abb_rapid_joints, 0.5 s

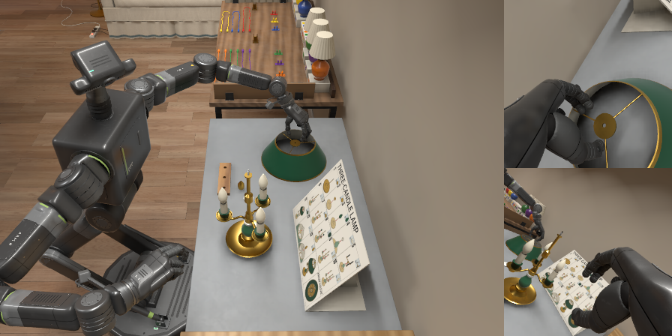R joints 119 112 -105 111 153 -62 -70, 332 -373 340, 35 54 -76, 41 64 65, 49, tips 15 15 124, 24 79 125, 6 78 125, -10 40 66, -22 39 60. L joints 81 63 -87 67 104 -45 -26, 578 455 132, 0 0 -100, -93 38 0, 49, tips 15 -15 124, 24 -80 125, 6 -80 125, -10 -40 66, -21 -39 60. Torso joints 260. Base. Camera 612 -890 1197, -12 72 -69, 99 16 0
T_ROB_R: MoveAbsJ [118.8,112.2,-105.4,111.4,153.3,-61.6,-70.3], vmax, fine, tool0;
T_ROB_R: g_MoveTo 48.9;
T_ROB_R: Set_thumb [15.0,14.8,124.1];
T_ROB_R: Set_index [23.6,78.9,125.1];
T_ROB_R: Set_middle [6.3,78.5,125.3];
T_ROB_R: Set_ring [-9.9,40.0,65.6];
T_ROB_R: Set_little [-21.6,38.8,59.6];
T_ROB_L: MoveAbsJ [80.9,63.5,-87.2,67.1,103.5,-45.3,-26.1], vmax, fine, tool0;
T_ROB_L: g_MoveTo 49.3;
T_ROB_L: Set_thumb [15.1,-15.3,124.2];
T_ROB_L: Set_index [23.6,-79.5,124.9];
T_ROB_L: Set_middle [6.0,-79.7,125.1];
T_ROB_L: Set_ring [-10.3,-40.2,65.8];
T_ROB_L: Set_little [-21.2,-39.1,59.6];
Set_torso [260.3];
Set_base [0.0,0.0,0.0];

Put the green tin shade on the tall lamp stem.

T_ROB_R: Set_thumb [15.1,15.0,124.0];
T_ROB_R: Set_index [23.5,78.5,125.1];
T_ROB_R: Set_middle [6.3,78.2,125.2];
T_ROB_R: Set_ring [-9.9,40.0,65.7];
T_ROB_R: Set_little [-21.4,38.8,59.6];
T_ROB_L: MoveAbsJ [77.0,62.2,-86.9,66.4,103.4,-41.5,-26.6], vmax, fine, tool0;
T_ROB_L: g_MoveTo 51.3;
T_ROB_L: Set_thumb [14.7,-13.6,124.1];
T_ROB_L: Set_index [23.6,-79.6,124.9];
T_ROB_L: Set_middle [6.0,-79.3,125.1];
T_ROB_L: Set_ring [-10.3,-40.2,66.5];
T_ROB_L: Set_little [-21.6,-39.1,59.7];
Set_base [0.0,-0.1,0.0];
